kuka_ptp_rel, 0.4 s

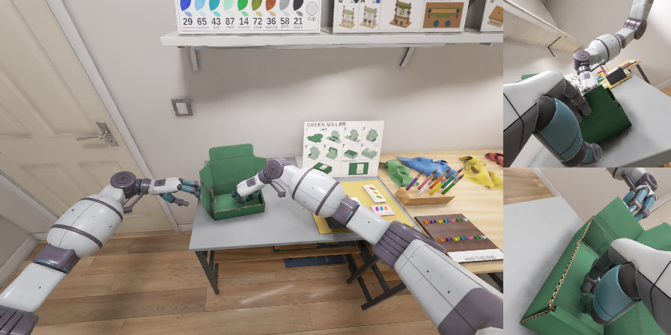R joints 55 30 -54 86 79 -59 -67, 691 -18 822, 23 9 -97, -11 99 7, 8, tips 21 47 150, 29 71 152, 6 80 154. L joints 39 41 -27 80 118 -71 -84, 657 216 893, 7 -58 -81, -11 81 -58, 53, tips 22 -20 153, 30 -96 155, 6 -90 153. Torso joints 540. Base. Camera 144 -5 1525, 74 -6 -67, -8 -100 0

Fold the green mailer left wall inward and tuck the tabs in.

R: PTP_REL {A1 0.13, A2 0.00, A3 0.01, A4 0.12, A5 -0.10, A6 -0.05, A7 0.15}
R: GRIP(22.8)
L: PTP_REL {A1 -0.72, A2 -4.03, A3 0.39, A4 -0.92, A5 2.74, A6 1.64, A7 -2.64}
L: GRIP(60.3)
L: SET_thumb({thumb_x -0.2, thumb_y 1.4, thumb_z 0.0})
L: SET_index({index_x 0.0, index_y -1.2, index_z 0.0})
L: SET_middle({middle_x 0.1, middle_y -5.9, middle_z 0.5})
